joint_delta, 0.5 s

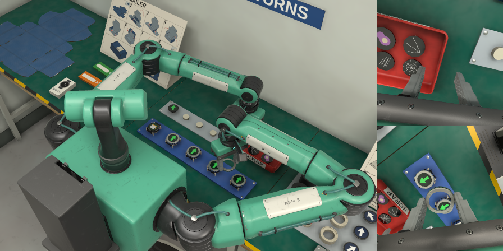R joints 100 44 -86 136 -78 93 -154, 378 -144 134, 0 0 -100, -91 40 0, 49. L joints 96 6 -99 81 97 -83 77, 594 -78 59, 1 0 -100, -5 100 0, 53. Torso joints 510. Base. Camera -328 -562 1226, 52 42 -74, 62 -78 -2

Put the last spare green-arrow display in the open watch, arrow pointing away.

R500501500500501500500490 L517689484676489508545500
